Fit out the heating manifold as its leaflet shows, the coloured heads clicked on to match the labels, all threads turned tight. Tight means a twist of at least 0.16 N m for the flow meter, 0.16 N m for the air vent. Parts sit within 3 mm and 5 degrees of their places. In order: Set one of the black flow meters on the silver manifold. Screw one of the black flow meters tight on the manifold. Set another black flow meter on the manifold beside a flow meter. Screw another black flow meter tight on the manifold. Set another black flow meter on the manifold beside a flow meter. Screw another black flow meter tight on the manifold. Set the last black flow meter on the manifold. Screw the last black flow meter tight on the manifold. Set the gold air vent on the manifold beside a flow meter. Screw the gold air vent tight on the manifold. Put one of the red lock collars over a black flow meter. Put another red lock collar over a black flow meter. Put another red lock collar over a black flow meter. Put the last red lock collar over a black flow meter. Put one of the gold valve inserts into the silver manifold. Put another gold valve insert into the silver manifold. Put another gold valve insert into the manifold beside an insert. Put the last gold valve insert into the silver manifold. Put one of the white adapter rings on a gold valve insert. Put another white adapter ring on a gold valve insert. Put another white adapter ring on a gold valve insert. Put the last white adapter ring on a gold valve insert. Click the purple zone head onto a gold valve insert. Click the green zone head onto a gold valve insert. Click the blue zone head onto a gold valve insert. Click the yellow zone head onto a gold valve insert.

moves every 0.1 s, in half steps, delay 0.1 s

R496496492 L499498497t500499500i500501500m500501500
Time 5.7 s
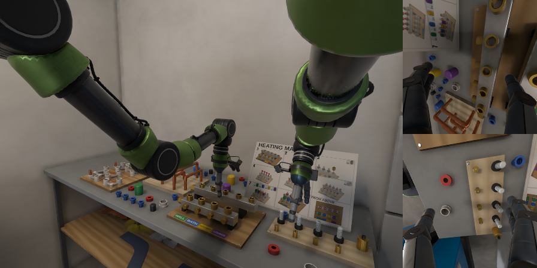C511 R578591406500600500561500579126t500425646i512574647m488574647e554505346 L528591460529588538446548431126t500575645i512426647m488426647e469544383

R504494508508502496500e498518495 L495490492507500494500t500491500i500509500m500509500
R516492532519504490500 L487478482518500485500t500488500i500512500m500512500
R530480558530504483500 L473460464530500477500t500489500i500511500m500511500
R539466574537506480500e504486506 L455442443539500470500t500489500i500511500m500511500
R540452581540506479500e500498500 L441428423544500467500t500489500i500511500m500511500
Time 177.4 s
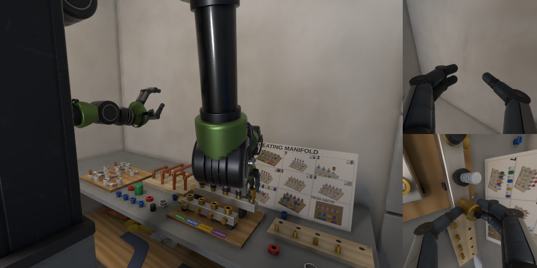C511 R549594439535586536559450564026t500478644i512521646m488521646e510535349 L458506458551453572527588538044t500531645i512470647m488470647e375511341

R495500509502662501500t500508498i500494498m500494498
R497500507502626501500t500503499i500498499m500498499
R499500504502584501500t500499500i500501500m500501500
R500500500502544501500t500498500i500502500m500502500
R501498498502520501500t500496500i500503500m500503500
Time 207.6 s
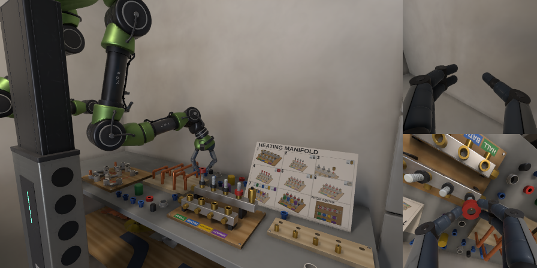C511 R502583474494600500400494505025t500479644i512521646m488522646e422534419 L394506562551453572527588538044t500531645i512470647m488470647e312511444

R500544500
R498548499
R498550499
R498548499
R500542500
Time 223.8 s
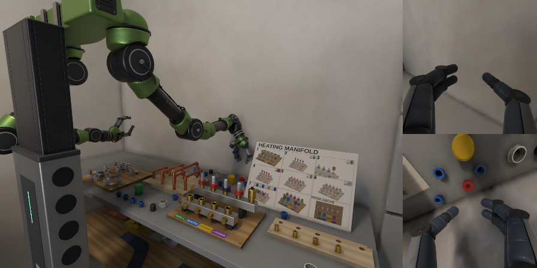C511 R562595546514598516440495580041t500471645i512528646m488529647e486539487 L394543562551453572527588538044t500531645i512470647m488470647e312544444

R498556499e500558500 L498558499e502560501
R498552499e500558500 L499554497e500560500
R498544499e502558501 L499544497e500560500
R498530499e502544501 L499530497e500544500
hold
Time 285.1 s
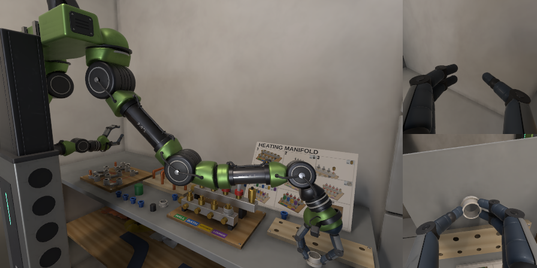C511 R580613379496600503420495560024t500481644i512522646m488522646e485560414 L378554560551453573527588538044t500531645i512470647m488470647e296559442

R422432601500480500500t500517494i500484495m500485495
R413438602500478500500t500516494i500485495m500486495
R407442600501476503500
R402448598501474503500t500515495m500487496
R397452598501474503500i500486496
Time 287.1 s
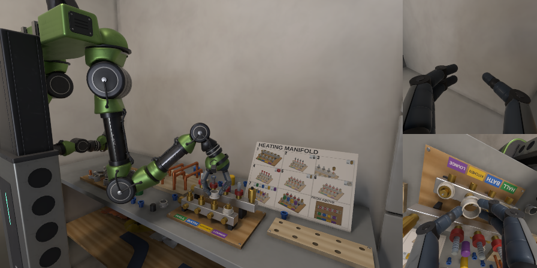C511 R513593438495600501401495515025t500480645i512522646m488521646e428585433 L377554560551453573527588538044t500531645i512470647m488470647e296559442

hold
R500510500503498499500
R500520500504498500500
R500532500504498500500
R500538500
R498544499
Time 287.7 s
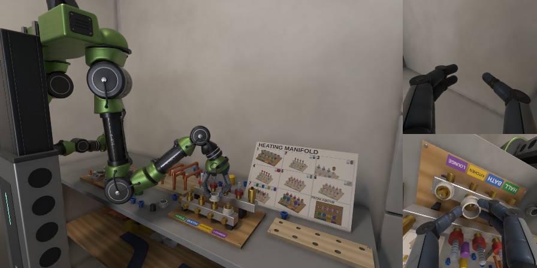C511 R514596438495600503401495513025t500480645i512522646m488521646e427585433 L377554560551453573527588538044t500531645i512470647m488470647e296559442

R498546499
R498540499
R498534499
R498522499
hold
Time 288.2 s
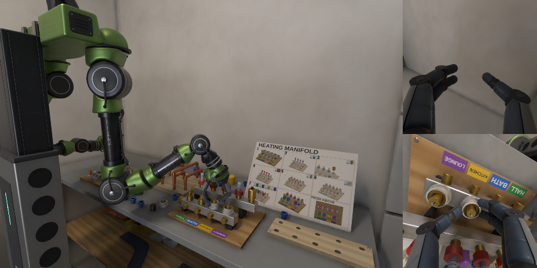C511 R513604438495600503401495513025t500480645i512522646m488521646e422585432 L377554560551453573527588538044t500531645i512470647m488470647e296559442

hold
Ri500489496m500490497
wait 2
R500502500t500506498i500494498m500495498
R500500500t500499500i500500501m500499500
Rt500498500i500502500m500501500
R500496500t500497500i500503500m500503500
R497480501t500497500i500504500m500504500
R493460506t500497500m500504500
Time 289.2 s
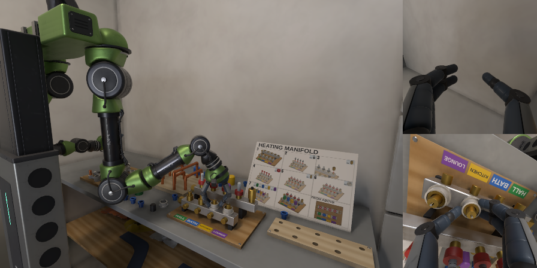C511 R514604438495600503401495513029t500477645i512524646m488523646e422585432 L377555560551453573527588538044t500531645i512470647m488470647e296559442

R480440518t500496500m500502500
R461432535t500496500i500502500m500502500
R436438557
R416450577
R401468589499500502500
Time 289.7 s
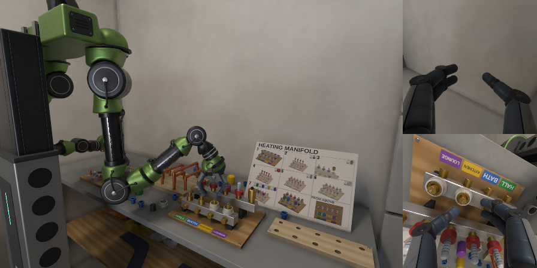C511 R509595442496600503401495513038t500472645i512527646m488527646e423585432 L377554560551453573527588538044t500531645i512470647m488470647e296559442

R394482595497500501500
R392500596
R394514597
R400528591499498502500
R409538584
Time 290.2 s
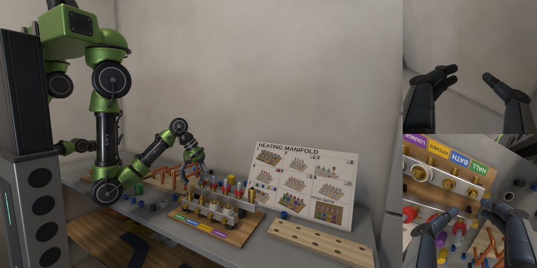C511 R492591459496600501401496513039t500471645i512528646m488527646e414585427 L377555560550453573527588538044t500531645i512470647m488470647e296559442

R429544563
R452544542
R475534523
hold
hold
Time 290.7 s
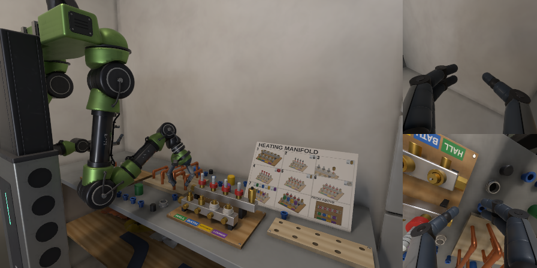C511 R477599472495600500401495513039t500471645i512528646m488527646e411584419 L377554560551453573527588538044t500531645i512470647m488470647e296559442

hold
hold
hold
B497504500
B490513500
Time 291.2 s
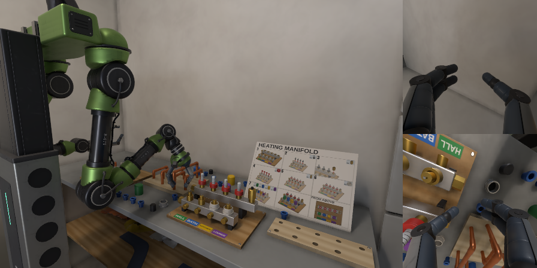C511 R476600473495600501401495513039t500471645i512528646m488527646e410583418 L377555560551453573527588538044t500531645i512470647m488470647e296559442

B481525500
B476532501
B477530501
B484520500
hold
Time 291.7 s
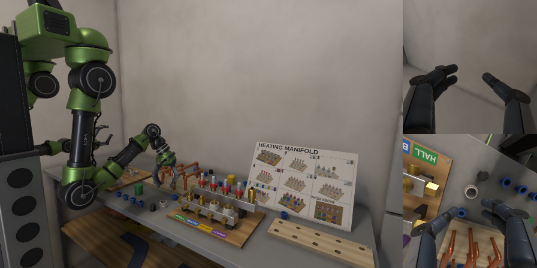C511 R460600472495600501401495512039t500471645i512528646m488527646e395583417 L361554559550453573527588538044t500531645i512470647m488470647e281559441

hold
hold
hold
hold
hold
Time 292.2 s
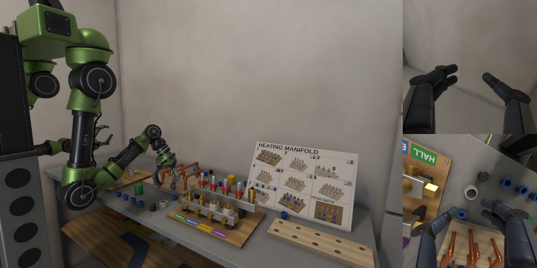C511 R460601472494600501401494513039t500471645i512528646m488528646e393584417 L362555559551454573526589538044t500531645i512470647m488470647e279559441

hold
hold
hold
R502520494500502500500
R500540489
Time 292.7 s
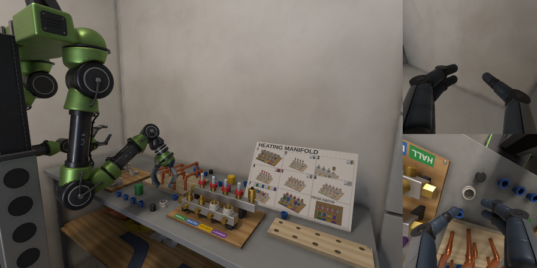C511 R459600472495600501401495513039t500471645i512528646m488528646e393583417 L360555559550453573527588538044t500531645i512470647m488470647e278559441

R498566489
R496580492500502500500
R499582497
R500574500t500503500i500496500m500497500
R500560500t500504500m500496500
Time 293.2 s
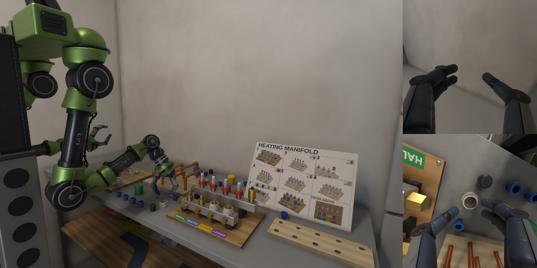C511 R459611470495600501401495514039t500471645i512528646m488528646e389582413 L360554559550453573527588538044t500531645i512470647m488470647e278559441

R498544499500500500500i500496500
R498526499t500504500i500496500m500496500
Rt500504500i500496500m500496500
R500506500i500497500m500498500
Rt500515495i500489497m500489497
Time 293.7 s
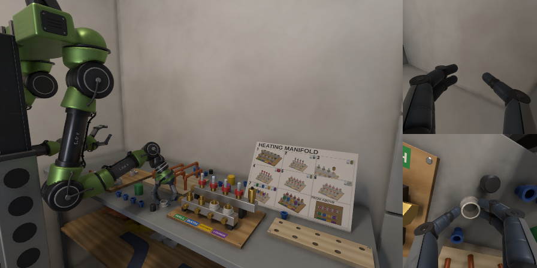C511 R459620470495600501401495514029t500476645i512522646m488523646e387581411 L360554559550453573527588538044t500531645i512470647m488470647e278559441

Rt500526488i500480492m500480493
Rt500528486i500478491m500478491
Rt500525489m500479492
Rt500522490i500479492
R501490498t500522491m500480493
R503472499t500521491
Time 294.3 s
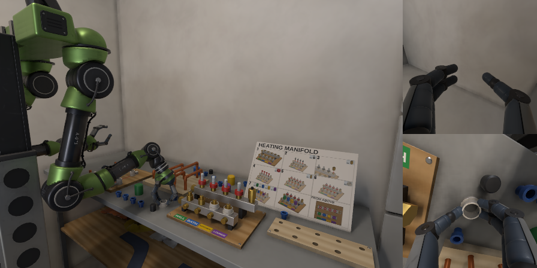C511 R459620471495600501401495514024t500480644i512521646m488521646e387581411 L360554559550453573527588538044t500531645i512470647m488470647e278559441

R513446494
R526422488500498500500i500480493
R546406479500496500500m500481493
R567402469500492500500t500521492
R586408459500490500500
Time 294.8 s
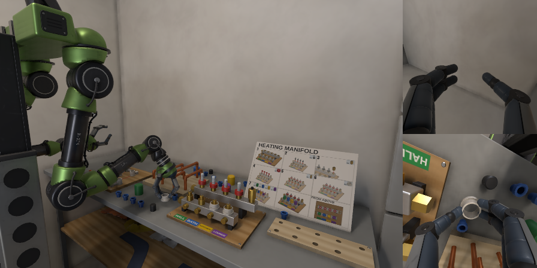C511 R462610469495600501401495513024t500480644i512521646m488521646e389582415 L360554559550453573527588538044t500531645i512470647m488470647e278559441

R599418452498490499500
R603432447498492499500
R603446447498492499500t500520492i500482494m500482494
R592466453
R572484463t500519493m500483494
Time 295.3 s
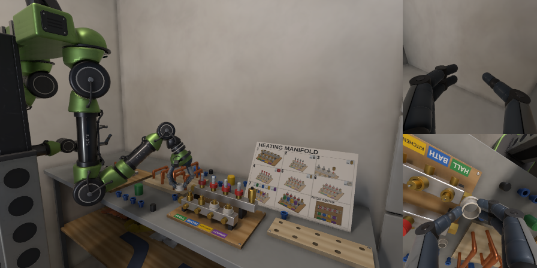C511 R480595460494600501400494507024t500480644i512521646m488521646e401585429 L360555559551453573527588538044t500531645i512470647m488470647e278559441

R547498477i500483494
R524502488501498498500t500518493m500484494
hold
hold
hold
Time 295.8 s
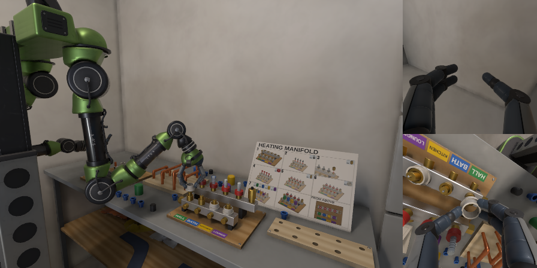C511 R489593456494600501400494505024t500480644i512521646m488521646e408585432 L360554559551453573527588538044t500531645i512470647m488470647e278559441

R501500498498500499500
hold
hold
R498498499500500500500
R497502501
R496510500501500503500
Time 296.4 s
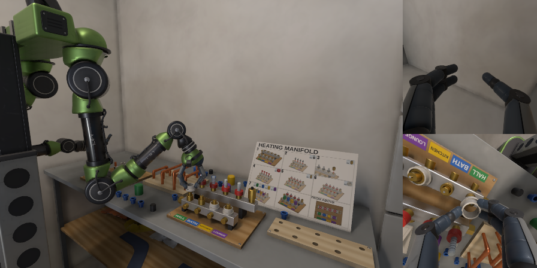C511 R490593455495600500400495505024t500479644i512521646m488521646e408585432 L360555559550453573527588538044t500531645i512470647m488470647e278559441

R494522500
R496532499
R498540499
R498546499
R498544499
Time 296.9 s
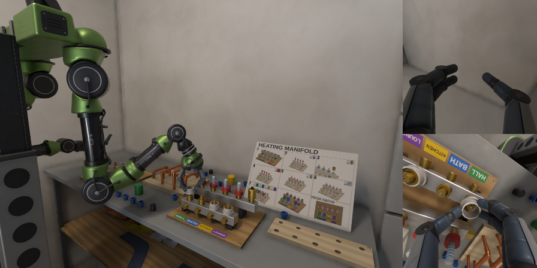C511 R489597456494600500400494505024t500479644i512521646m488521646e406585432 L360555559550453573527588538044t500531645i512470647m488470647e278559441

R498540499
R498528499
R498516499
hold
hold
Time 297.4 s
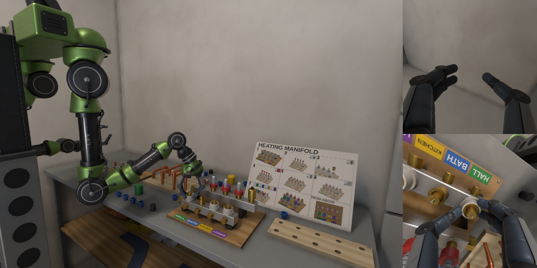C511 R489604455493600500400493505024t500479644i512521646m488521646e402585430 L360554559550453573527588538044t500531645i512470647m488470647e278559441

R500502500
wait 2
R500500500t500509497i500491497m500492497
Rt500499500i500499500m500499500
R500498500t500498500i500501500m500501500
R500496500t500498500i500503500m500503500
R500478500t500497500i500504500m500504500
R500452500
R502416505i500503500
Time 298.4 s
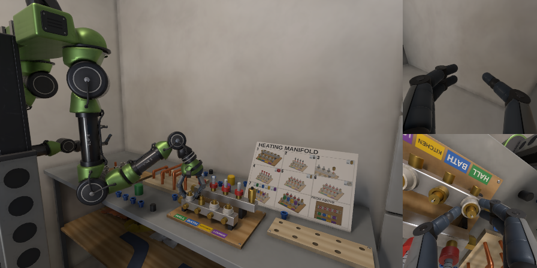C511 R489603455494600500400494505032t500476644i512524646m488524646e402585430 L360555559550453573527588538044t500531645i512470647m488470647e278559441

R505390515t500497500i500503500m500502500
R515382535500498500500t500497501m500502500
R527392559500496500500
R541420590t500498501
R552454613500496500500
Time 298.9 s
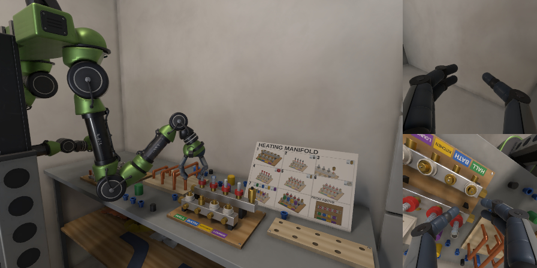C511 R492584461494600500400494504039t500472645i512528646m488527646e416585436 L360554559550453573527588538044t500531645i512470647m488470647e278559441

R557490628500496500500
R559518633500494500500
R558540630
R557556628501494498500
R555570623503494499500
